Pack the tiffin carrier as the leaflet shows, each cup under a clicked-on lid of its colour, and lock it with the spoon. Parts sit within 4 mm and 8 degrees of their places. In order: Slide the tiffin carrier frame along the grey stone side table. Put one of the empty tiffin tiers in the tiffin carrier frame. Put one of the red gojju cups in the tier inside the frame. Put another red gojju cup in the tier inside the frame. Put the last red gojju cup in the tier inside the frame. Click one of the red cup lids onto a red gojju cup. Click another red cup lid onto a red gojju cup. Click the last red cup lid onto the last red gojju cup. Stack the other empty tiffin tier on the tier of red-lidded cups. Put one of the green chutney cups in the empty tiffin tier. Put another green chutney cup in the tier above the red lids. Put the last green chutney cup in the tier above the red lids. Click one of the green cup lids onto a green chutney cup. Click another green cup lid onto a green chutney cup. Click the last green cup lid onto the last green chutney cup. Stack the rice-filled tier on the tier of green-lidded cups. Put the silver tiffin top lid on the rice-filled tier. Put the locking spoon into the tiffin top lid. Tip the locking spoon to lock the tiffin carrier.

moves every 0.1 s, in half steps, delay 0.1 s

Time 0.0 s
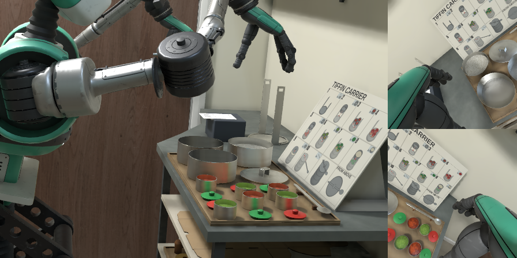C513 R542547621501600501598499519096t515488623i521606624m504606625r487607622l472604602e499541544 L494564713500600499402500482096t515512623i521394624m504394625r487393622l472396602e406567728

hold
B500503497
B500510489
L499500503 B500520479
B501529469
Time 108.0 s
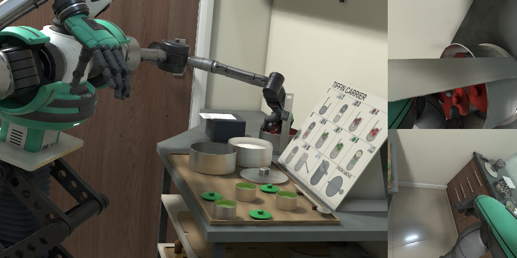C513 R458556557500600500589500454096t515488623i521606624m504606625r487607622l472604602e376559535 L573623771465580549411488456010t517472607i518436608m507456569r490459561l478459555e488565761

L498462501m500500502r500500502
L489450497m500500502r500500502l500500502
L471454489
L450466484l500500502
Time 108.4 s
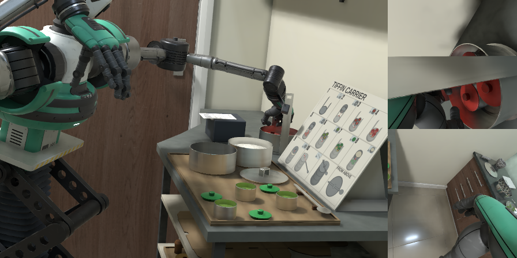C513 R458556557500600500589500454096t515488623i521606624m504606625r487607622l472604602e376559535 L573617771465580549411488456013t517473607i518433608m507456573r490460565l478460557e486564763

L434480480
L436490481
L450494484l500501501
L469498490
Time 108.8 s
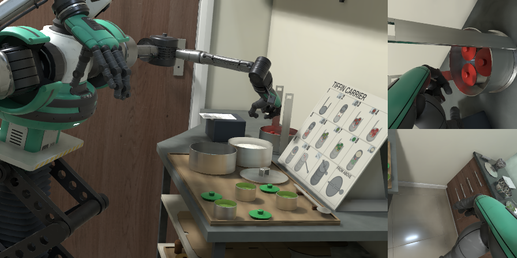C513 R458556557500600500589500455096t515488623i521606624m504606625r487607622l472604602e376559535 L560611767466580549411489456013t517473607i518433608m507456574r490460566l478460558e478562770

L486500496
Ll501501500
L500500500
hold
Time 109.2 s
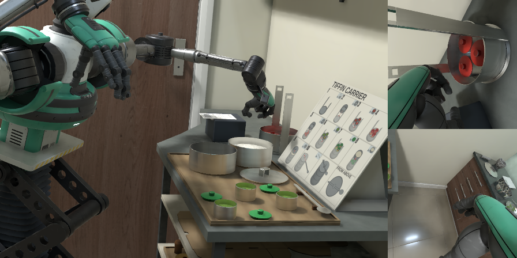C513 R458556557500600500589500455096t515488623i521606624m504606625r487607622l472604602e376559535 L556611766465580549411488456013t517473607i518433608m507456574r490460566l478461559e475562771

Lt500502502i499496502m500500501
Lt500514511i498482507m499497510r499499505l500500502
Lt500535514i500464507m497472535r498489532l500499518
Lt497553503i503449500m497441539r496452548l496476542
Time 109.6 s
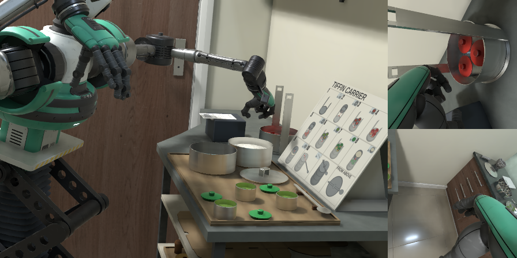C513 R458556557500600500589500455096t515488623i521606624m504606625r487607622l472604602e376559535 L556611766465580549411488456027t518481614i516422613m506455581r490460569l479461561e475562771

Lt496548490i505456492m499426523r497416532l490436537
Lt496530486m500438499r499428509l490421509
Lt500511490r502461493l494440486
Lt501503495i501497498r501484492l499472481
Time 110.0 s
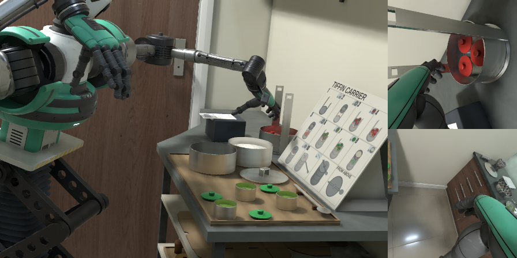C513 R458556557500600500589500454096t515488623i521606624m504606625r487607622l472604602e376559535 L556611766465580549411488456096t514534609i521372608m504376612r487381610l469392599e475562771

Lt501501498r500491495l501490490
L493498483498496497500l501495495
L483496457495488491500r500494497
L471496431493480488500
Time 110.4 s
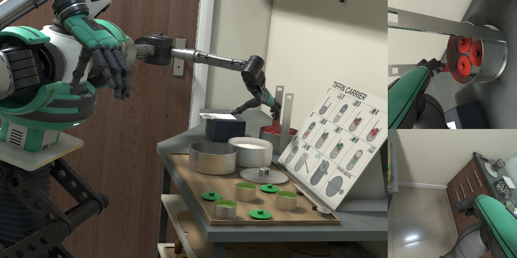C513 R458556557500600500589500454096t515488623i521606624m504606625r487607622l472604602e376559535 L555611763465581547412489454096t515536606i521370607m504370608r487370605l469375584e475562771

L463496413491474484500r500499500e512494493
L461494405489472481500r500501500
L461494405489470481500
L461496410489470481500
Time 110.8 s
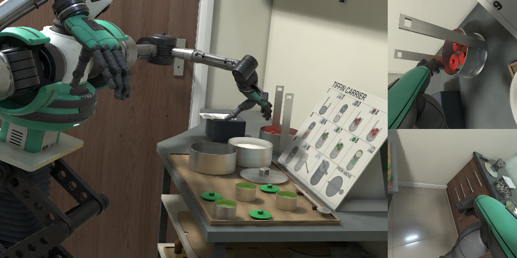C513 R458557557500600500589500454096t515488623i521606624m504606625r487607622l472604602e377559535 L548610744469588535421497439096t515536606i521370607m504370608r488369604l470376585e478562770

L461496410489470481500
L461496410488470482500e533480473
L463496409488470482500e534456470
L461492410488470482500e535450464
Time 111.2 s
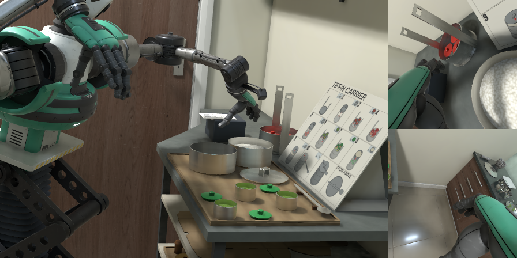C513 R458556557500600500589500455096t515488623i521606624m504606625r487607622l472604602e377559535 L539610724477595521437502423096t515536606i521370607m504370608r488369604l470376585e483561765

L459494411488470482500e537458459
L461496410489470481500e538460453
L461496405489470481500e540466448
L459496406489472484500e539464442
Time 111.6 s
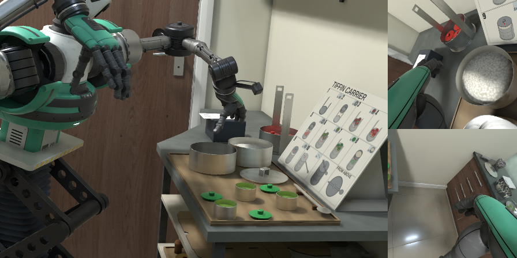C513 R458556557500600500589500454096t515488623i521606624m504606625r487607622l472604602e376559535 L531609705488599509456503410096t515536606i521370607m504370608r488369604l470376585e491551757

L460496412489476485500e535454435
L469496428490480487500e521452440
L477496446492484490500e513456454
L487498468495490496500e508474468
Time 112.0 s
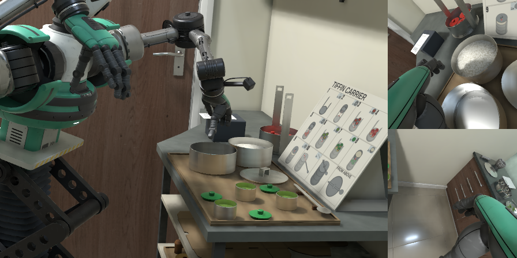C513 R458557557500600500589500455096t515488623i521606624m504606625r487607622l472604602e376558535 L524609688499600502472501404096t515536606i521370607m504370608r488369604l470376585e498542744

hold
L499500498
hold
hold
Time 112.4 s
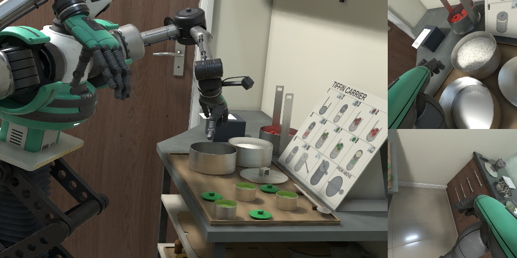C513 R458556557500600500589500454096t515488623i521606624m504606625r487607622l472604602e376559535 L523608685500600500475500403096t515536606i521370607m504370608r488369604l470376585e499539740

L502510499e502498495
L503526501e501490493
L504534503e502490487
L501532502e504500491
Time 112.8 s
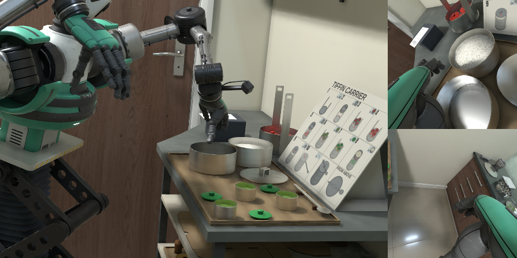C513 R458556557500600500589500455096t515488623i521606624m504606625r487607622l472604602e376559535 L523612685500600500475500403096t515536606i521370607m504370608r488369604l470376585e499538739

L500528500e506510494
L500528500t500500501i500501501m500501501r500500501l500501501
L500522500t500494506i500506505m500506505r500506506l502506507
L500516500t500488510i500512510m500512510r500512510l502510511
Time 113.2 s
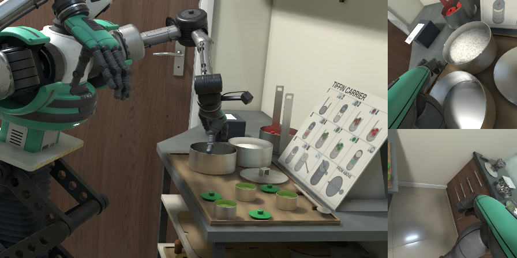C513 R458557557500600500589500454096t515488623i521606624m504606625r487607622l472604602e377559535 L523619685500600500475500403096t515536607i521371607m504370609r488369605l470378587e500539737

L500510500i500512510m500512510r500513510l501512510
Lt500491506i500512509m500512509r500513509l500511509
Lt501497503i500501500m500501499r500505503l500501501
Lt500499499i499503500m500501498r500501500
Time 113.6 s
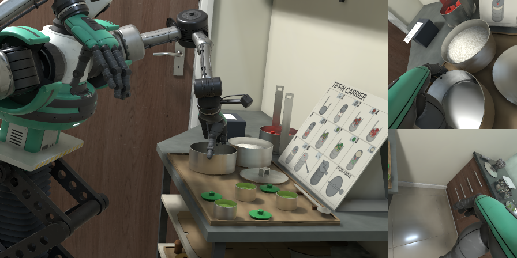C513 R458556557500600500589500455096t515488623i521606624m504606625r487607622l472604602e377559535 L523620685500600500475500403096t515527615i522380617m504381619r487383616l471391599e501540737

Lt500494502i499505501m500501498r500501500
Lt499491503i499507503m500503501
Lt499494502m501504501
Lt498490504i500512506m501510504r501503501l500504503
hold
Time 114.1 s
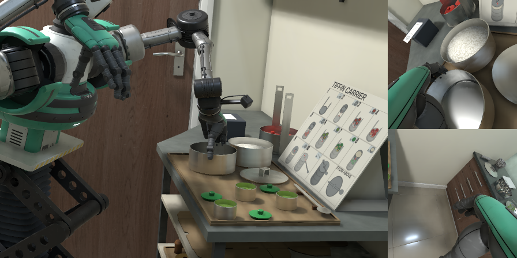C513 R458556557500600500589500454096t515488623i521606624m504606625r487607622l472604602e377559535 L523620685500600500474500403096t516524616i521381616m504380617r487382615l472388597e501540736

L498484501
L498460501
L497440504499502498500
L494430510500506500500
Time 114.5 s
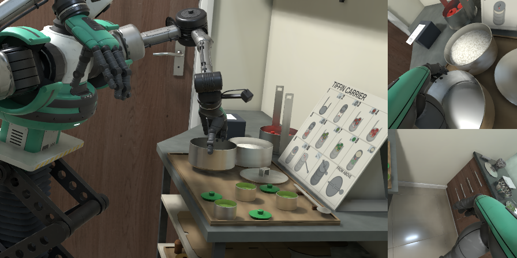C513 R459557557500600500589500454096t515488623i521606624m504606625r487607622l472604602e377559535 L523615685500600500474500403096t516524616i522382617m504381618r488383616l472392600e500539737

L484430529500516500500e466476549
L475432553500528500500t496491503m500508503e446482576
L476440568500534500500
L489456575500536500500
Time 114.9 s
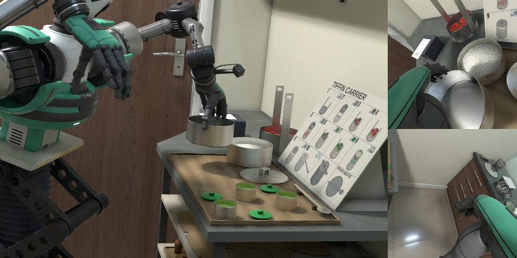C513 R458557557500600501589500455096t515488623i521606624m504606625r487607622l472604602e376559535 L520600693500600500460500408096t515523617i522381617m504381618r488383615l472392600e492535748

L511472577500538500500
L529490576501538502500
L537500575501538502500
L543502577502538499500
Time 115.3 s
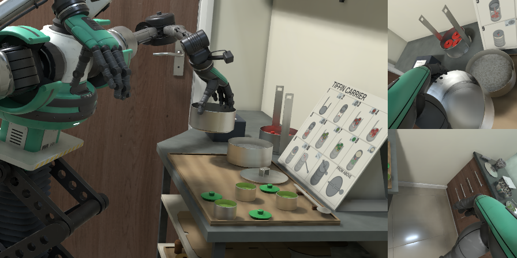C513 R458556557500600501589500455096t515488623i521606624m504606625r487607622l472604602e376559535 L523595709499600499436499423096t515523617i522381617m504381618r488383615l472392600e477545768

L544502579501538497500t498492503i498511505r501504502
L545502580501536497500
L546504582501536497500
L548506581500538500500e436548517
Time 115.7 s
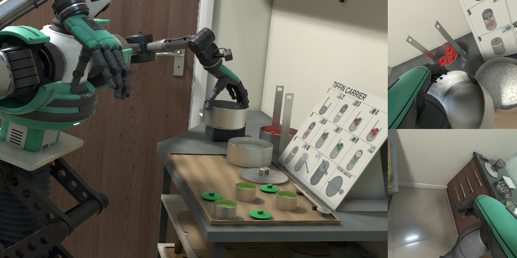C513 R458556557500600501589500454096t515488623i521606624m504606625r487607622l472604602e376559535 L532596726500600499417499445096t515523617i522381617m504381619r488383616l472392600e460563778

L549506583500538500500e449532510
Re498498501 L551508584501538497500e461528504
L552508581501536497500e471524502
L550508577499534498500
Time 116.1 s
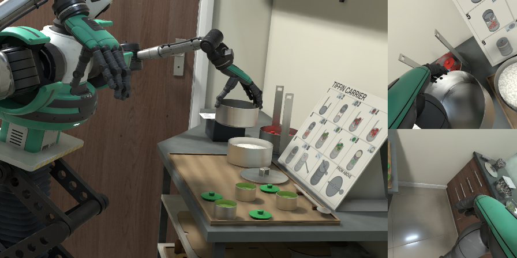C513 R459556557500600500589500454096t515488623i521606624m504606625r487607622l472604602e376559535 L543598744499600499404499471096t515523617i522381617m504381619r488383616l472392600e449572780

L542512566499528498500t497492502m502508502r501505502
L533508550499522498500
L521504529501512497500
L510500513501504497500
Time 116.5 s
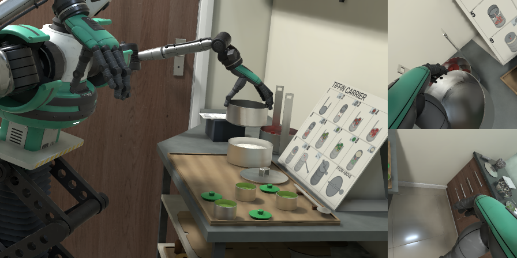C513 R458556557500600500589500455096t515488623i521606624m504606625r487607622l472604602e376559536 L551600757499600499401499490096t515522617i522381617m504381619r488383616l472392600e448573780

hold
hold
Lt495494502
hold
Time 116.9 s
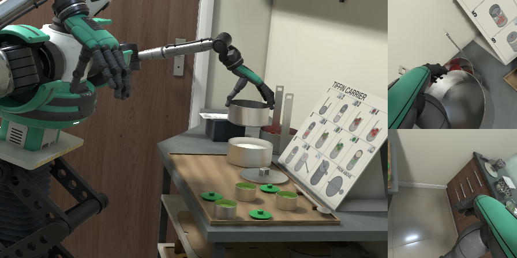C513 R458556557500600500589500454096t515488623i521606624m504606625r487607622l472604602e376559536 L552600758500600499400500491096t516522617i522381617m504381619r488383616l472392600e448572780

L506498499
L527502503497500499500
L545508507495500498500
L551508508496500500500
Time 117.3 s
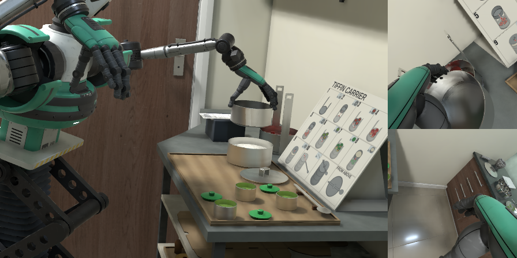C513 R458556557500600500589500454096t515488623i521606624m504606625r487607622l472604602e376559536 L555601758500600498400500491096t514523617i522381617m504381619r488383616l472392600e450571780

L547504506496500500500
L541502504
L540500505
L539498504t498494502m501508502r502506502
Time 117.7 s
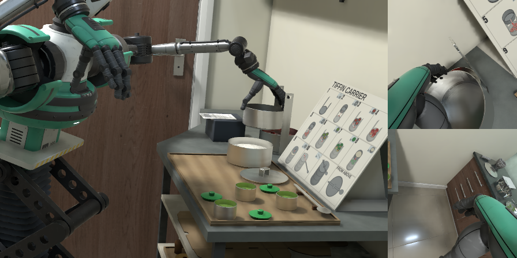C513 R458556557500600500589500455096t515488623i521606624m504606625r487607622l472604602e376559536 L565602759499600495400499491096t514523617i522381617m504381619r488383616l472392600e458565779

L539498504
L539498504
L539498504
L537500505
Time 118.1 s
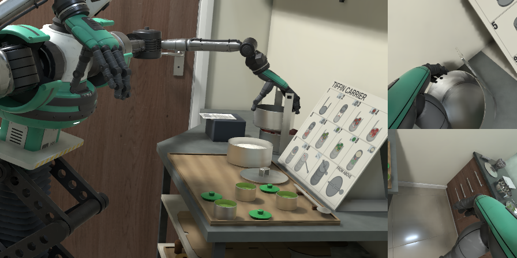C513 R458556557500600500589500454096t515488623i521606624m504606625r487607622l472604602e376559536 L574602760499600495400499491096t515523617i522381617m504381619r488384616l472392600e465559776

L531500503
L519498501
hold
hold
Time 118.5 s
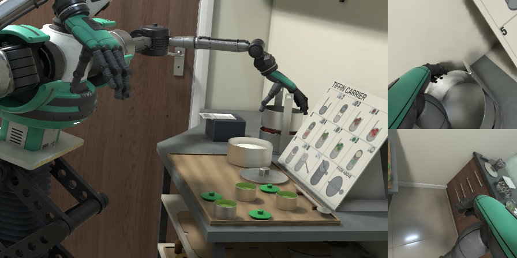C513 R459556557500600500589500454096t515488623i521606624m504606625r487607622l472604602e376559536 L580603761499600495400499491096t515523617i522381617m504381619r488384616l472392600e471555773

hold
hold
L498504501
L498510501
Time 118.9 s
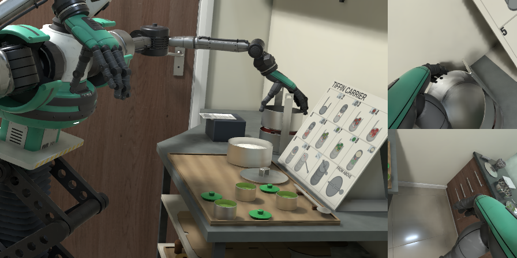C513 R458556557500600500589500454096t515488623i521606624m504606625r487607622l472604602e376559536 L580603761500600495400499491096t515523617i522381617m504381619r488384616l472392600e471555773

L498512501
L498512501i498511504r501507503
L498510501
L499510498t499496502i498508503m500506501r501505502
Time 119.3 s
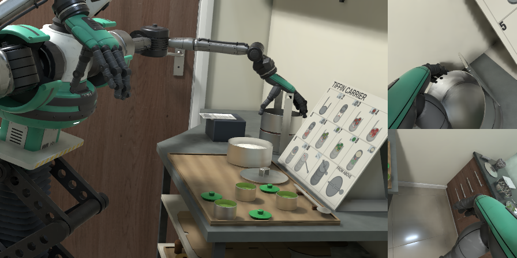C513 R458556557500600500589500454096t515488623i521606624m504606625r487607622l472604602e376559536 L579606761500600495400499491096t515523617i522382617m504381619r488384616l472392600e471556774

L499506498t499499501i499502502m500502501r500501500
Lt499500500i500499500m500499500r500499499
L499502503500500500500t501500499i500499499m501498499r500498499l500498499
L501502502t500501498i500499498m500498498r500498498l500497498
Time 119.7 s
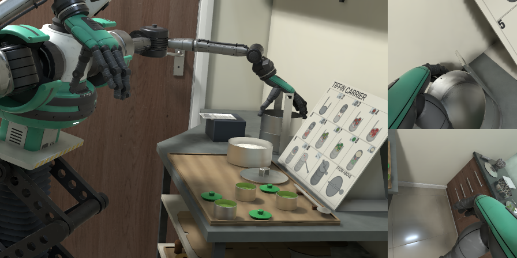C513 R458556557500600500589500455096t515488623i521606624m504606625r487607622l472604602e376559536 L579607761500600495400500491096t516525617i522379616m504380618r488382615l472392600e470556774

Lt499502498i500498498m500498498r500498498l500497498
Lt497506496i500494495m500495496r500494495l500495496
Lt498509492i500492493m500493493r500491493l499488489
Li499495495m500495495r500492494
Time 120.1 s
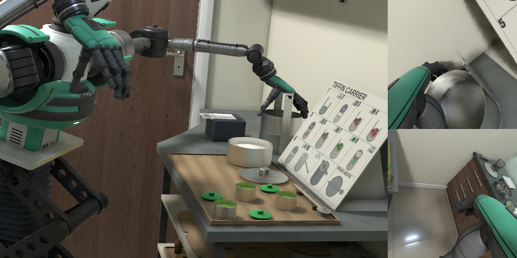C513 R458556557500600500589500454096t515488623i521606624m504606625r487607622l472604602e376559536 L579607761500600495400500491096t515529613i522375612m504376615r488378612l471387596e470556774

Lt500503496
Lt501500500l499496496
Li500501500
hold
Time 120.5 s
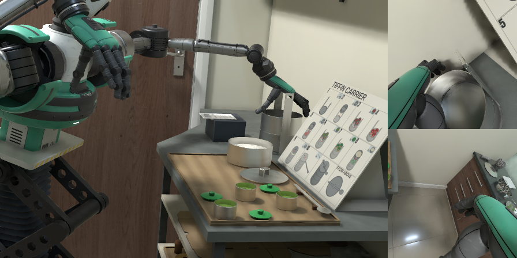C513 R458556557500600500589500454096t515488623i521606624m504606625r487607622l472604602e376559536 L579607761500600495400500491096t515534608i521372609m504372611r488372607l470378587e470556774

hold
L500476500t500502498i500497498m500498497r500497497l499498497
L496452500
L471452498m500498498r500498498
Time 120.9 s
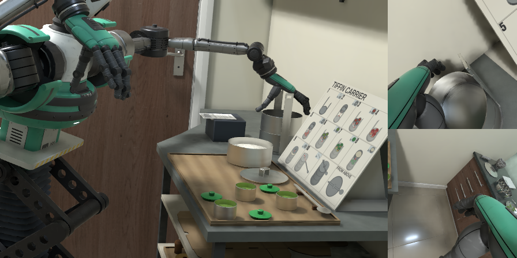C513 R458556557500600500589500454096t515488623i521606624m504606625r487607622l472604602e376559536 L579604761500600495400500491096t515535607i521371608m504371609r488370605l470376584e470556774

L442466495
L415480492l500500501
L401490491e422564525
L403494490
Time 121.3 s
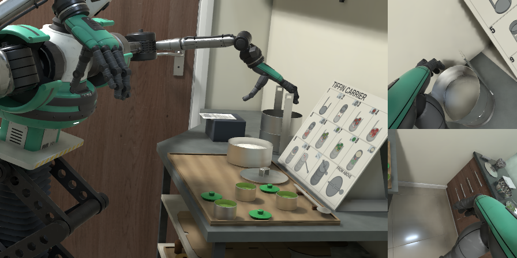C513 R458556557500600500589500455096t515488623i521606624m504606625r487607622l472604602e376559535 L566597760501600496400501490096t515536606i521370607m504370608r488369604l469375583e461561778

L413496491
L432496492
L451498495
L474500499
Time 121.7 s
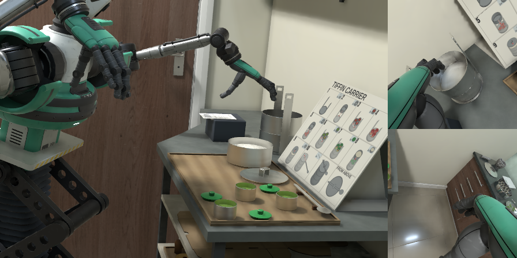C513 R458556557500600500589500454096t515488623i521606624m504606625r487607622l472604602e376559535 L549596758501600495400501490096t515536606i521370607m504370608r488369604l469375584e446573781

Ll500500499
hold
hold
Ll500499500
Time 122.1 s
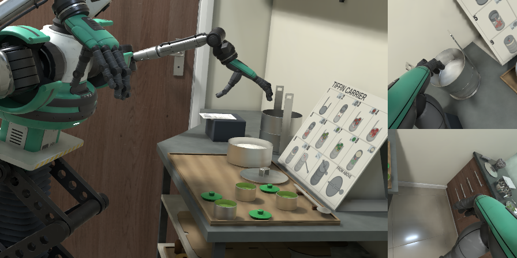C513 R458556557500600500589500455096t515488623i521606624m504606625r487607622l472604602e376559535 L547596758500600495400500491096t515536606i521370607m504370608r488369604l469376583e444574781

Lt500498502i499503503m500507503r500502501
Lt501492508i497510510m500539507r499519508l500505506
Lt501484513i495518514m501572490r500566503l504540522
Lt501481513i495521513m502573467r502582477l508575508
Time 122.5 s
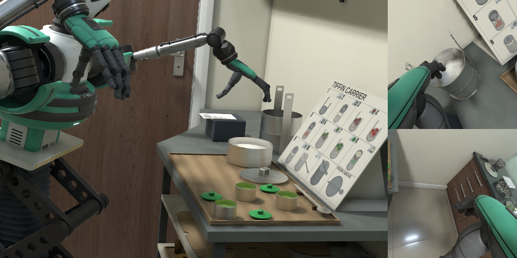C513 R458556557500600500589500455096t515488623i521606624m504606625r487607622l472604602e376559535 L547596758500600495400500491096t515532611i519375613m504395615r487381610l469378587e444574781

Lt500484509i497516508m502546461r503564453l509576473
Lm501517474l506546458
Lt499495502m501504491l502513471
Lm500501497
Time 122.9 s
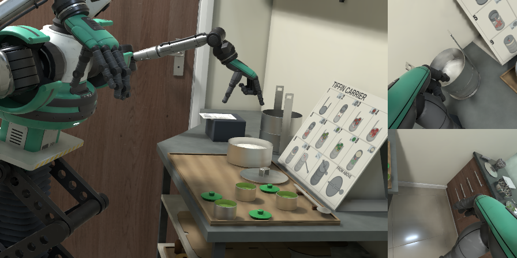C513 R458556557500600500589500454096t515488623i521606624m504606625r487607622l472604602e376559535 L547596758500600495400500491073t516514623i515394624m506456576r490459569l478461567e444574781

L501500493502502499500t500497501i500503501m500500499l501499495
L503504469503510498500t500492502i500508502l501499496
L506508442506520494500t500489501i500511501e511498499
L509510417509528491500t500489501i500512501l500500499e515496498
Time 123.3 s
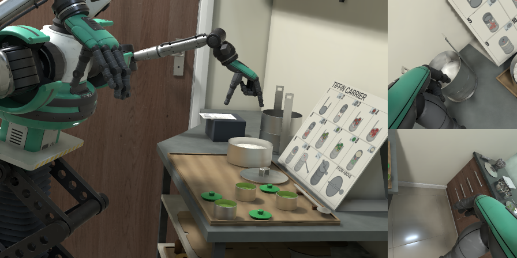C513 R458556557500600500589500454096t515488623i521606624m504606625r487607622l472604602e376559535 L547597754501600497400501496064t515507624i515400625m506456574r490460566l479461560e445574781

L510510407509532488500t500490500i500510500e518490499
L511512405511534487500t500497500i500505500e522484499
L511514405512534489500t500497500i500503500e529482498
L509512406509534488500t500499500
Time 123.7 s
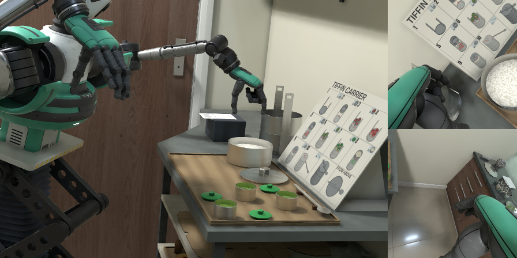C513 R458556557500600500589500454096t515488623i521606624m504606625r487607622l472604602e376559535 L550599734510599504402509520048t515497625i515412626m506456574r490460566l479461560e449572780

L509510410509534488500t500493500i500507500m500500499r500500498l500500499
L508514411511534487500t500498500i499500500m500500501r500500499l501500500
L509512410511534487500t500496500i500505500m500500499l500500499
L509512410510534490500t500501500i500497500m500500501r500500501l501500500
